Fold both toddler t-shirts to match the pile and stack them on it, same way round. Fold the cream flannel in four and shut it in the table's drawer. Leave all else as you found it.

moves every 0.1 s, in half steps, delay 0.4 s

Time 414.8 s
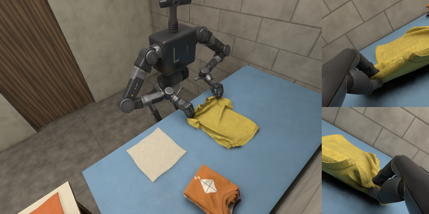C543 R536718458548583472552447433000t514536626i520550625m504550625r487547622l472549609e429681453 L584718496516583446448553567000t515461625i523449626m505450625r487453622l472451609e613679598

Rt502510496i501500500m500504500r500508501l498508502 Lt501492497i498501499m499496500r499491501l498493501
Rt501492499i502515502m500516501r498522501l497519502 Lt501511499i499486501m499484500r499481501l498481502
Rt501481499i501526501m500526501r499526501l499525501 Lt501523499i500477499m500475500r500473500l500474501
Rt500478500i500526500m500521500r500521499l502521499 Lt501525499i500476499r501482500
Rt500486500i500517498m500513499r502511499l502513498 Lt500516500m500487500r501490499l501491499
Ri500507498r502505499l502507498 Lt500506500m500495500r501494499l501493498
Rl501503499 Lt500501500
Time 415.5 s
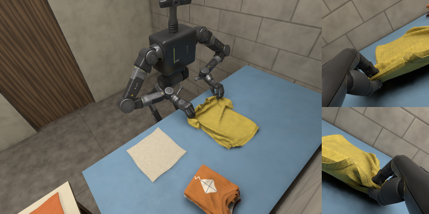C543 R536718458548583472552447433019t515529625i521561628m504565626r486566623l470566611e429681453 L584718496516583446448553567017t515469625i521438627m504435625r486435623l470434611e613679598

Ll501496499
Rr500501500
hold
hold
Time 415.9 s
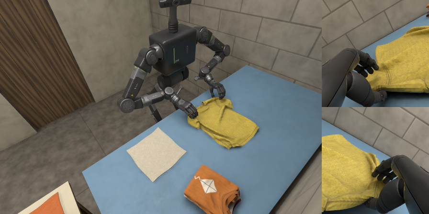C543 R536718458548583472552447433048t515515625i521578625m504578625r488578622l473580609e429681453 L584718496516583446448553567047t515485624i521422626m504423625r488422621l472420609e613679598

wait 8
R494498500504498500500 L500498506502504504500
R486498500506494502500 L500496514504506506500
R480496501508492504500 L503494518504508508500
R480494499510490504500 L507494518504510510500
R482492491510488504500 L512494516506514510500
R481492483510484506500 L520492513508516510500
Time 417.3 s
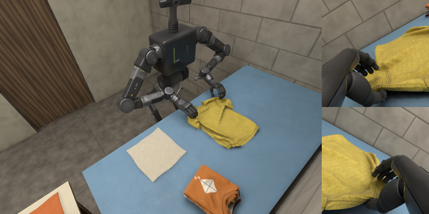C543 R535718458549584474553448433048t515515625i521578625m504578625r488578622l473580609e428679452 L584718497514584447448552568047t515484624i521422626m504422625r488422621l472420609e615677600

R481490477510482506500 L526490511508518510500
R481488473510480506500 L530486511508520508500
R481486469510478506500 L534486511508522508500
R483484467510476508500 L538484511508524508500
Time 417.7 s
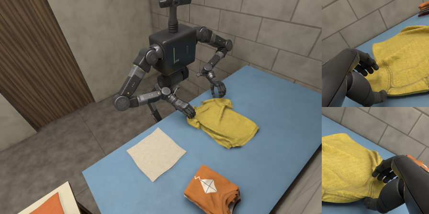C543 R530717458548586484560454435048t515515625i521578625m504578625r488578622l473580609e422670448 L585717501504587450452545575047t515484624i521422626m504422625r488422621l472420609e619668604

R483484463510476508500 L542484509510524508500
R483484463508476510500 L542484509510524506500
R483484461506476510500 L540484507512524504500
R485482462502476512500 L538484507512524500500
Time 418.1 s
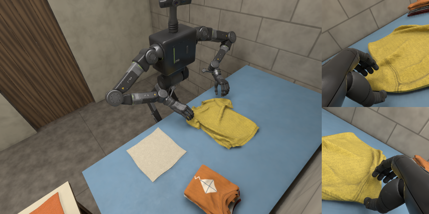C543 R526715453545589496571461442048t515515625i521578625m504578625r488578622l473580609e417656444 L591714503492589455461539584047t515484624i521422626m504422625r488422621l472420609e624654608

R485482462500476512500 L538484505512524498500
R489482464498478512500 L538484503512522496500
R491486466498480510500 L536484501510520496500
R493488470500482508500 L530488501508518498500
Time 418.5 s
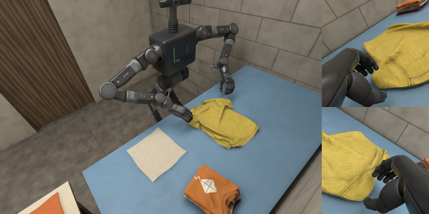C543 R523712446538592507583469453048t515515625i521578625m504578625r488578622l473580609e413643442 L599712505483592465475531592047t515484624i521422626m504422625r488422621l472420609e626642611

R493490472500484508500 L528490501508516498500
R493488470498484510500 L528488499508516498500
R495488470498484510500 L530488499510518498500
R495486470500482510500 L530488497510518498500
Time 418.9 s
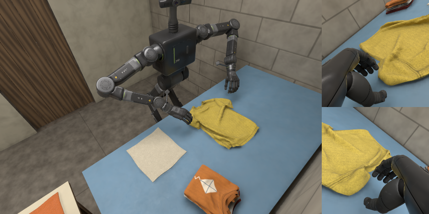C543 R520709440531595512591475466048t515515625i521578625m504578625r488578622l473580609e413637441 L606709506482595473489525596047t515484624i521422626m504422625r488422621l472420609e627636611

R495486470500480510500 L530486497510520498500e510492486
R497484468498478510500 L532484497510522496500e509492484
R497484468496478510500 L532482495510522494500
R499484470496480510500e517492483 L528486495510520494500
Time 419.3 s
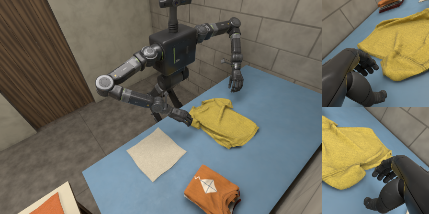C543 R518707433522597514596482478048t515515625i521578625m504578625r488578622l473580609e414634440 L612707506481597482502518598047t515484624i521422626m504422625r488422621l472420609e628634609

R501486472494482510500e519494483 L526486493508518492500
R501486474492484508500 L526486493506516490500
R501488478492486508500 L522486491506514490500
R501488480494488508500 L520488493506512492500
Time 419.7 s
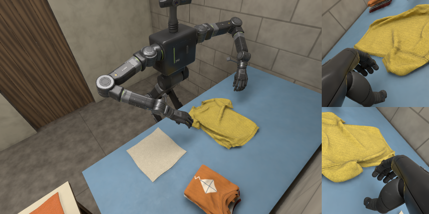C543 R517704428514598515599487490048t515515625i521578625m504578625r488578622l473580609e416633438 L617704506482598490515512598047t515484624i521422626m504422625r488422621l472420609e630633606

R503490482494488506500 L518490493504510494500
R504492484494490504500 L514492496504508496500
R502494492 L508494496
hold
